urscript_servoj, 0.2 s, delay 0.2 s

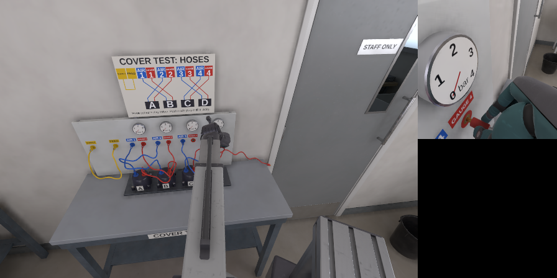R joints 66 94 121 158 56 -86, 314 -707 1076, 51 -37 -78, -74 -65 -17, 0, tips 18 38 122, 16 60 122, 7 33 70, -7 29 64, -17 29 66. Torso joints 699. Base. Head -64 35. Camera -9 90 1696, 35 -74 -58, -90 -43 0
servoj([1.1597, 1.6419, 0.121, 2.7565, 0.9719, -1.5010])
rq_move(255)
set_thumb([0.018, 0.038, 0.122])
set_index([0.016, 0.060, 0.122])
set_middle([0.007, 0.033, 0.070])
set_ring([-0.007, 0.029, 0.064])
set_little([-0.017, 0.029, 0.066])
set_torso([0.699])
set_base([0.000, 0.000, 0.0000])
set_head([-1.1230, 0.6149])

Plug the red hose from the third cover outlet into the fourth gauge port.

servoj([1.1578, 1.6418, 0.124, 2.7539, 0.9717, -1.4973])
rq_move(254)
set_thumb([0.021, 0.060, 0.112])
set_index([0.019, 0.041, 0.116])
set_ring([-0.008, 0.029, 0.063])
set_little([-0.015, 0.030, 0.065])
set_base([0.000, 0.000, -0.0001])
